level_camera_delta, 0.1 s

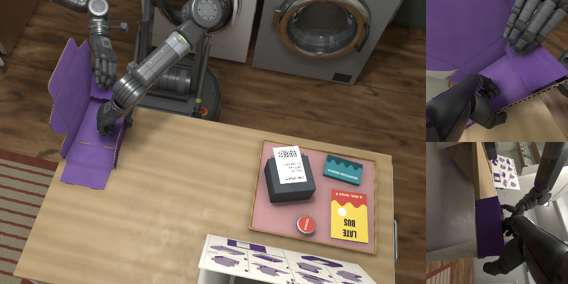R -309 1123 837, -35 71 -62, 64 -30 -71, 81, tips 15 0 124, 19 99 124, 4 94 125, -13 94 122, -27 94 107. L -232 1145 686, 23 97 0, 97 -23 -8, 42, tips 15 -19 124, 21 -75 125, 4 -76 125, -12 -75 122, -28 -77 109. Base. Camera 1988, 4 87 48, 100 -5 0

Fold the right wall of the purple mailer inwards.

R506503505511513489498t500499500i502494501m500501500r500501500l500501499 L502509502500500498507t500500500i500485501m500501500r500500500l500500500 B500500500
